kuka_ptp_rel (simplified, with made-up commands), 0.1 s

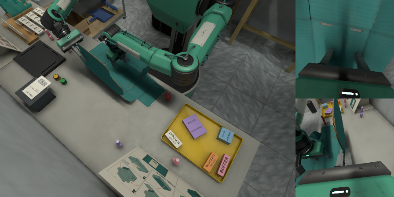R joints 75 42 -66 90 -61 65 -49, 645 -93 150, 0 82 -57, 100 -1 -1, 2. L joints 90 14 -95 102 88 -85 -2, 496 -40 15, 0 0 -100, -100 1 0, 66. Torso joints 462. Base. Camera 832 481 752, -33 -31 -89, -67 74 -1

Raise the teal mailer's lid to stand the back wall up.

R: PTP_REL {A1 0.71, A2 -0.61, A3 0.05, A4 -1.36, A5 2.11, A6 2.28, A7 2.48}
R: GRIP(0.0)
L: GRIP(65.6)
